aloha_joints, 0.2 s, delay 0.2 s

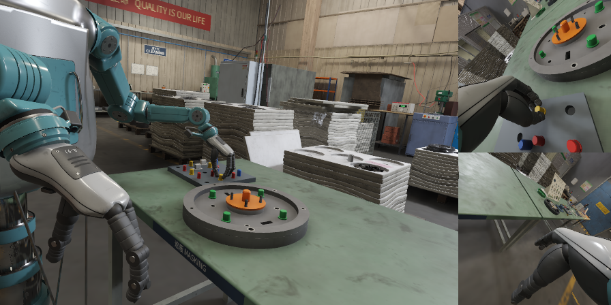R joints 19 11 -11 121 6 -96 15, 473 -206 137, 0 0 -100, 100 0 0, 96, tips 15 -12 123, 21 106 124, 4 106 125. L joints -22 41 28 103 54 -56 -12, 352 513 40, 0 0 -100, -100 -2 0, 11, tips 15 -34 125, 23 -61 125, 7 -59 126. Torso joints 351. Base. Camera 693 -434 342, -31 93 -21, 94 34 9
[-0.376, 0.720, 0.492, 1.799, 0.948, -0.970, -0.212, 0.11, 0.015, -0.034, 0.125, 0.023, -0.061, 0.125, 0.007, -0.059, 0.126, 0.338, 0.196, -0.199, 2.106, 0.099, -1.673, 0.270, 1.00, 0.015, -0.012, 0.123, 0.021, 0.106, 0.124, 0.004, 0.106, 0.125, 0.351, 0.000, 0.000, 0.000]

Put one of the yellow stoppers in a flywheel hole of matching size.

[-0.376, 0.720, 0.491, 1.799, 0.948, -0.970, -0.212, 0.00, 0.015, -0.039, 0.123, 0.023, -0.055, 0.125, 0.006, -0.055, 0.125, 0.338, 0.196, -0.199, 2.106, 0.099, -1.673, 0.270, 1.00, 0.015, -0.012, 0.123, 0.021, 0.106, 0.124, 0.004, 0.106, 0.125, 0.351, 0.000, 0.000, 0.000]
